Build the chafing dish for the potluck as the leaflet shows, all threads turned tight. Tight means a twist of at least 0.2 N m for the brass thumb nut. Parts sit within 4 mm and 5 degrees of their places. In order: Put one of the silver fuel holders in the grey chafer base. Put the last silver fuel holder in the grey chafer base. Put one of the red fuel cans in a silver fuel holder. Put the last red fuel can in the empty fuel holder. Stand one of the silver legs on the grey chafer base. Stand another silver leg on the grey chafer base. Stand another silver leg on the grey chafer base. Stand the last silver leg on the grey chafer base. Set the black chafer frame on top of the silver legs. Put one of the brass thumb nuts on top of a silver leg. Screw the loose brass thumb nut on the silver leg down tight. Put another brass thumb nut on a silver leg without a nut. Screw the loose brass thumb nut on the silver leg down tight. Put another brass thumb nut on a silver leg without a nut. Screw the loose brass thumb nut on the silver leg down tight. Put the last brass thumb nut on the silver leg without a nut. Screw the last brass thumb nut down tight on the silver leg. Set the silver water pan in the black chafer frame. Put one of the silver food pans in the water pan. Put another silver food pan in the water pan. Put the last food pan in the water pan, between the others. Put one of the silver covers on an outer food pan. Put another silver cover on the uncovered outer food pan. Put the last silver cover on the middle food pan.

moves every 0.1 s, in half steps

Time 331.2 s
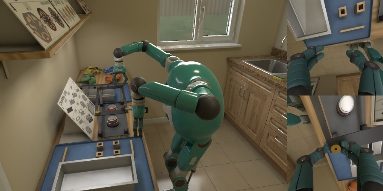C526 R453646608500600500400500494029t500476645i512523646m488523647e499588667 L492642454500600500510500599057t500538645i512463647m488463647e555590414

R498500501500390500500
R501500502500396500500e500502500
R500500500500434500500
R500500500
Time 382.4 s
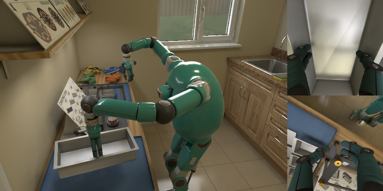C526 R466642622500600500565500424031t500476645i512524646m488523646e516584677 L443652437500600500465500594117t500564646i512430647m488430647e517603429

L498438574500478500500
L500438572500478500500
L500440572502478499500
L499440571502478499500
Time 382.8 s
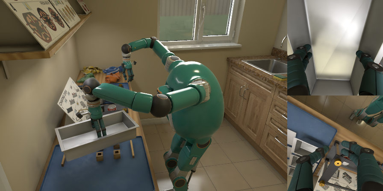C526 R466642622500600500565500424031t500476645i512524646m488523646e516584677 L443639453500600500449500586117t500564646i512430647m488430647e514598432

L498442574500478500500e479468528
L498442574500478500500e478468531
L498444577500476500500e479470535
L498448579500476500500e482460538
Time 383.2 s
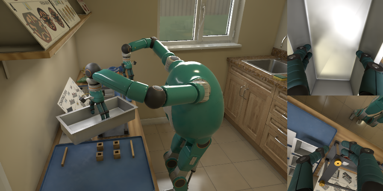C526 R466642622500600500565500424031t500476645i512524646m488523646e516584677 L442628469500600500434500575117t500564646i512430647m488430647e509591439

L500454582500476500500e482458541
L499462584502474499500e479468543
L499460587501474502500e481462546
L500468588500472500500e482466551
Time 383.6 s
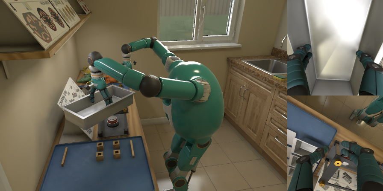C526 R466642622500600500565500424031t500476645i512524646m488523646e516584677 L442620487500600500420500559117t500564646i512430647m488430647e504583449

L501474590500472500500e479474553
L498482589500472500500e478484555
L500492591500472500500e476490556
L500496591500472500500e479490559
